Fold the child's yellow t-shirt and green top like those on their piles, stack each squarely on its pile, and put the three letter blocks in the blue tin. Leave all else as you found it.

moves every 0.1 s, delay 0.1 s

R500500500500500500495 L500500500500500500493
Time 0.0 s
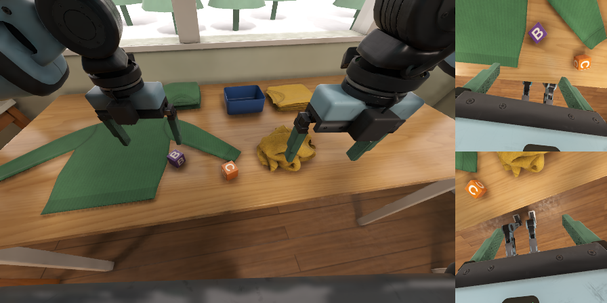C549 R544555296500600500600500503110e617513276 L457563313500600500600500502110e388520280 E499550

R497502502500499500500 L500504505500505500500
R493506504500497500493 L500509512500513500491
R490509506500495500500 L501514516500517500500
R488510508500494500495 L501515516500518500493
R487511508500493500500 L501516514501517500500
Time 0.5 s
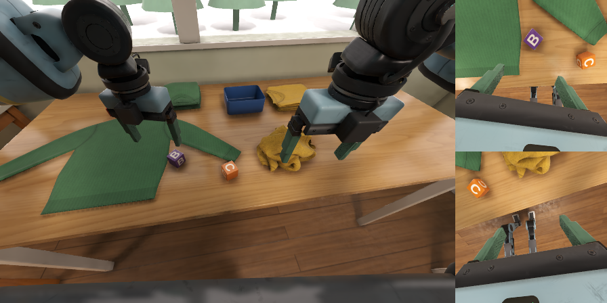C549 R539559299500600500600500509096e614514279 L458568319500600499598500479089e390524283 E499550

R486512508500493500495 L500517513501515500493
R485513509500492500500 L500517512500514500500
R484513510500492500496 L500518512500512500493
R483513510500492500500 L501519510500510500500
R483513510500492501495 L500519508500509500493e502505502
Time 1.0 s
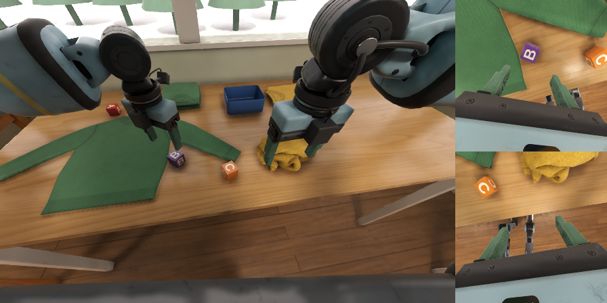C549 R531566304501600500597499524087e606517286 L458578326500600500589500455075e392530285 E499550

R484514509500492501500 L500519506501508500500e502506502
R484514510501492500495e485504509 L500519506501505500500e502509501
R484514509500492500500e484503509 L500521504500503500500
R485512509500493500496 L500521503500503500500
R486512509500493500500 L500523502
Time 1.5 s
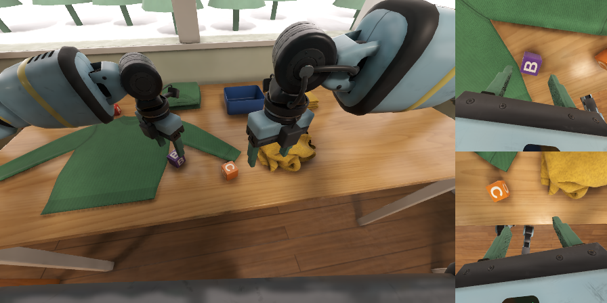C549 R522573309500600500592500538073e598520291 L458589328500600500584500446068e393534286 E499550

R486511508501493500495 L501523502500501500500
R488510507500494500500 L500525501500501500500
R489509506500495500500 L500525501
R493506505500496501500 L499518501
R497503502 L500508500
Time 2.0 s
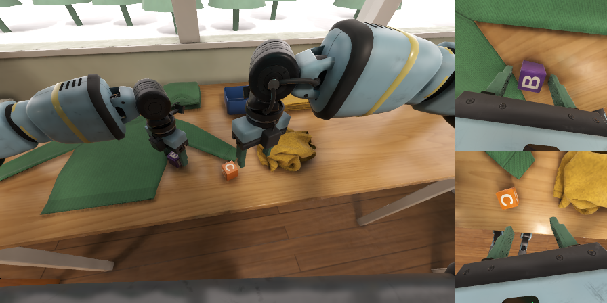C549 R516578312500600499588500548068e592523295 L458601329500600499583500445068e394541287 E499550

hold
hold
L500500500500501500460
L499500500500501500460e500496500
L500500500500500500461
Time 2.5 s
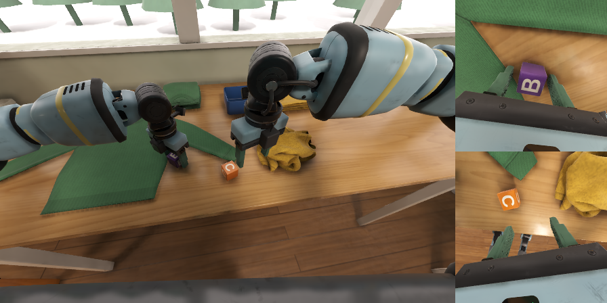C549 R516578312500600500587500548068e592524295 L458602329500600500583500444057e394541287 E499550

hold
R500500500 L500500500
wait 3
R490503503 L498487500500498500500
R480507506 L497475500500496500500
R477509506500500499500 L496471499501496499500
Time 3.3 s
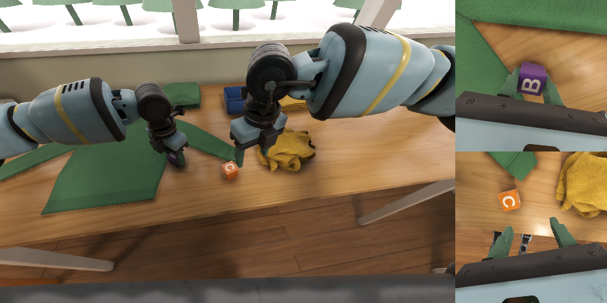C549 R513579313500600500587501548068e587524296 L457598329500600500584500446039e393538286 E499550

R480510506 L495474498500495500500
R483512505501501500500 L495475499500494500500
R486513504 L495477499500494500500
R489513503 L494479499500494500500e496486496
R492514502 L494480498500492500500e496488496
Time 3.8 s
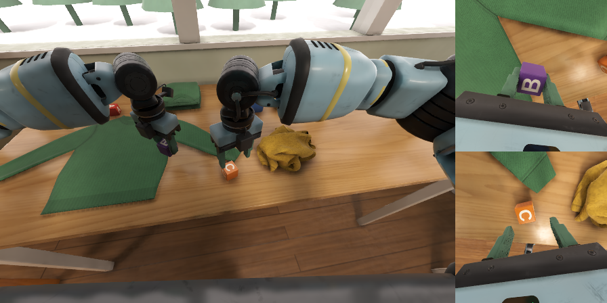C549 R503585316500600500588500548068e578528299 L455584328500600501589500455039e390532284 E499550

R496515502 L494481498500491500500e496491496
R498517501 L493483498500491500500
R498519500 L492484498500490500500
R499521500500500500497 L492486497499489500500
R499521500 L491487497499489500500
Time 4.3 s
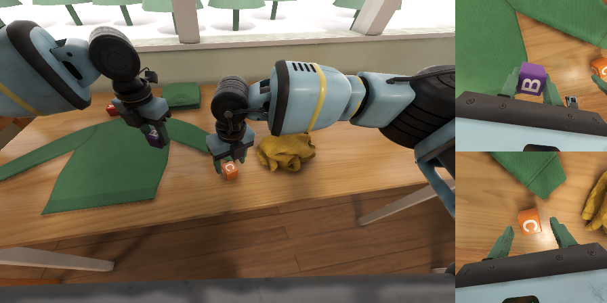C549 R501595317500600500588500548068e577533300 L451575327500600501596500472039e388528282 E499550

R500521500 L491489497500489500500
R500513500e500502500 L495493498500493500500
R500504500e500499500
Re500499500 L500500500
hold
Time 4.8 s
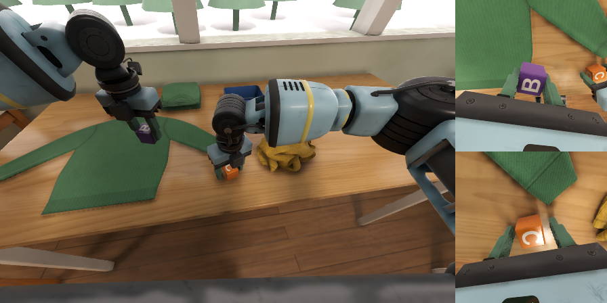C549 R501602317500600500588500548065e576535300 L448571326500600500599500484039e386526280 E499550

hold
hold
R500500500500500500460
hold
hold
hold
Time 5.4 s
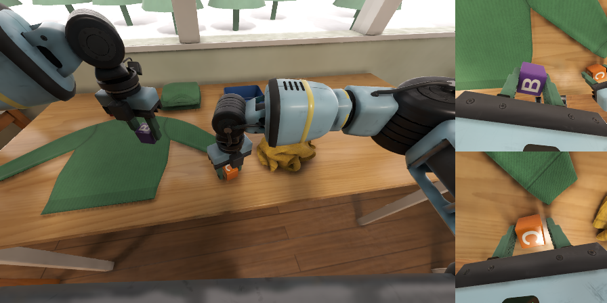C549 R501602317500600500588500548041e576535300 L448571326500600500599500484039e386526280 E499550

hold
hold
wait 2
R501491501
R501481501500501500500
R502477502500503500500
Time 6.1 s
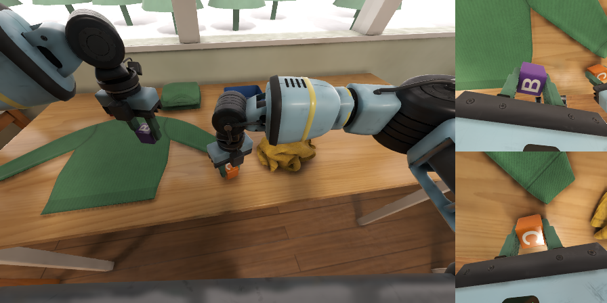C549 R501598317500600500588500547039e577533300 L448571326500600500599500484039e386526280 E499550

R503478503500503500500
R505481504500503500500
R505482504499503500500
R506484505499504500500
R507487506500504500500
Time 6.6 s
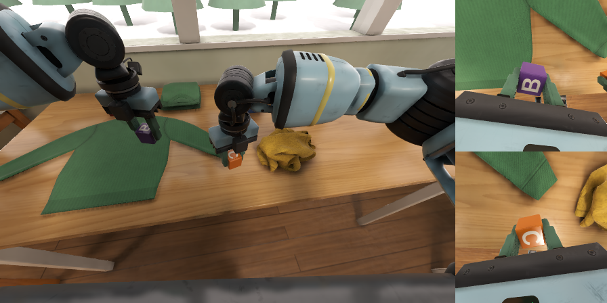C549 R504588319500600500591500541039e579528299 L448571326500600500599500484039e386526280 E499550

R509488509500504500500
R512488512500505500500
R516490515500505500500
R519491519500506500500
R523491523500506500500
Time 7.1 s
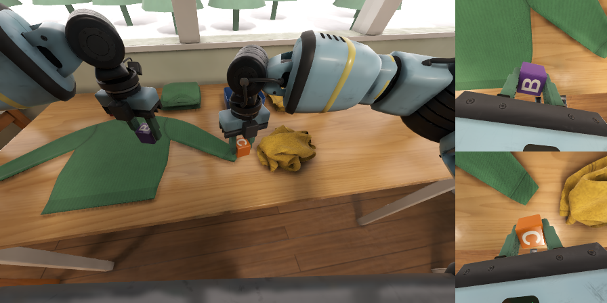C549 R511582327500600500595500532039e584526298 L448571326500600500599500484039e386526280 E499550

R526491526500506500500
R529492529501507500500e511494496
R531494531501507500500
R533495533500508500500
R533498532500508499500
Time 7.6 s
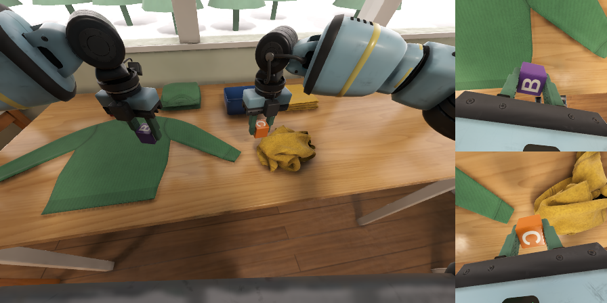C549 R527578343500600500598501519039e590525296 L448571326500600500599500484039e386527281 E499550

R521499520
R507499506
R500499500
hold
hold
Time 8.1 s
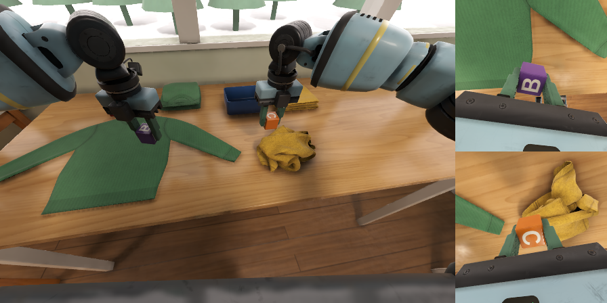C549 R533577348500600500599500516039e590526296 L448571326500600500599500484039e386527281 E499550

B507500500
B518500500
B531500500
B543500500
B552500500
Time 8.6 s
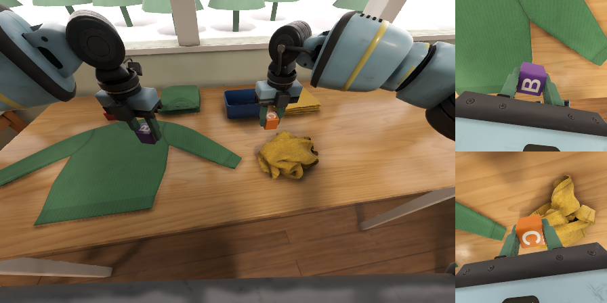C549 R533577348500600500599499516039e590526296 L448571326500600501599500484039e386527281 E499550

B558500500
B562500499
B562500499
B560500500
B555500500
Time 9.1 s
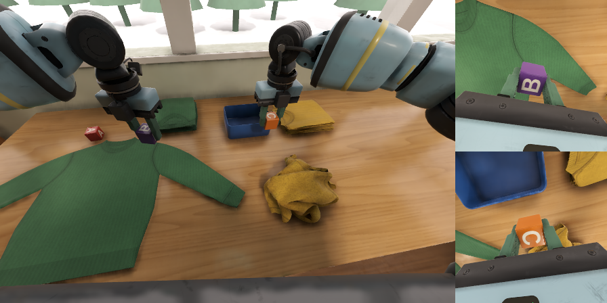C549 R533578348500600500599500516039e590526295 L448571326500600500599500484039e386526280 E499550

B547500500
B537500500
B525500500
B512500500
L500498497501499500500
